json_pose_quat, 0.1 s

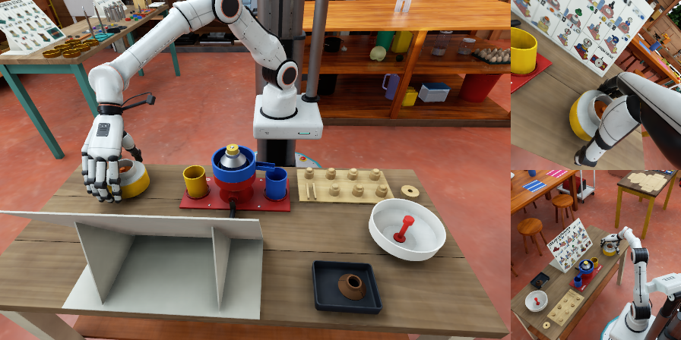R 566 -478 775, 0 1 -100, 100 -2 0, 136, tips 21 -24 170, 29 153 175, 6 154 175, -17 155 170, -40 151 143. Camera 1170 -40 1328, -76 -5 -65, -5 100 -2
{"arm": {"position": [0.566, -0.478, 0.775], "rotation": [0.005, -0.713, -0.702, -0.002], "gripper": 0.136, "thumb": [0.021, -0.024, 0.170], "index": [0.029, 0.153, 0.175], "middle": [0.006, 0.154, 0.175], "ring": [-0.017, 0.155, 0.170], "little": [-0.040, 0.151, 0.143]}}

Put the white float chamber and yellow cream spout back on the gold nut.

{"arm": {"thumb": [0.021, -0.019, 0.173], "index": [0.029, 0.147, 0.178], "middle": [0.006, 0.149, 0.178], "ring": [-0.017, 0.149, 0.173], "little": [-0.040, 0.146, 0.146]}}
